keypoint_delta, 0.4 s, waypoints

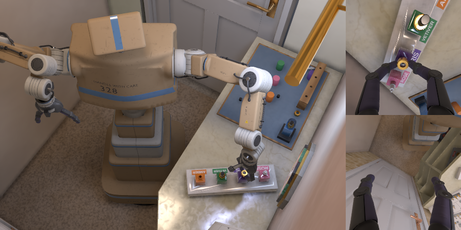R -457 1361 713, 0 100 0, 100 0 -2, 126, tips 0 -74 146, 0 74 147. L 260 1624 600, 0 100 0, -46 0 89, 21, tips 0 18 146, 0 -20 146. Base. Camera 2571, -2 88 47, 100 2 0

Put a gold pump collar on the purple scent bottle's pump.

R500500500500500500500500500i500500500 L501509500505501487491501513t500492497i500513496 B500500500
